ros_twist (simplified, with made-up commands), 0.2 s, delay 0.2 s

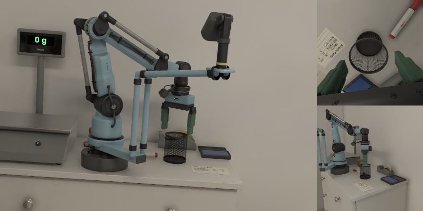R 249 -92 120, 0 0 -100, -20 98 0, 94. Camera -1099 -1246 519, 72 67 -18, 69 -72 8

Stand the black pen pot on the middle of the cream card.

twist: {linear: {x: -0.001, y: 0.001, z: -0.070}, angular: {x: 0.00, y: 0.00, z: 0.00}}
gripper: {position: 0.088}
